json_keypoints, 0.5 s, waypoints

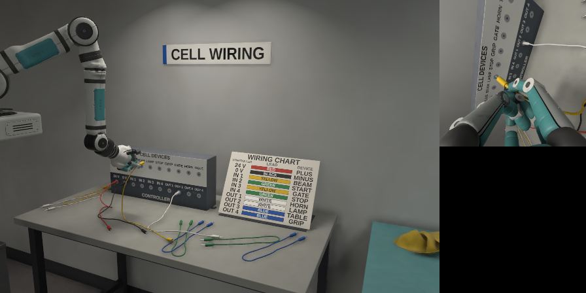R 526 -231 233, 82 -10 -56, -38 64 -67, 16, tips 0 28 98, 4 -5 142, -7 -11 122, -6 2 142, -26 -8 109. Base. Camera -720 -1227 643, 89 42 -20, 43 -90 1
{"arm": {"points": [427.1, -218.8, 300.0, 532.6, -242.6, 244.9, 518.9, -219.6, 220.7], "thumb": [0.0, 28.4, 98.3], "index": [4.3, -5.5, 142.4], "middle": [-7.2, -11.0, 121.6], "ring": [-6.1, 2.3, 142.3], "little": [-25.6, -8.3, 108.5]}, "base": [0.0, 0.0, 0.000]}

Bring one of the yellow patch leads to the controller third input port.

{"arm": {"points": [498.7, -172.2, 195.2, 595.1, -184.7, 122.7, 575.6, -163.6, 101.8], "thumb": [0.0, 27.6, 99.9], "index": [-2.2, -0.6, 137.8], "middle": [-9.3, -13.1, 118.3], "ring": [0.7, -3.9, 136.2], "little": [-25.7, -8.3, 108.5]}, "base": [-0.1, -0.3, 0.000]}
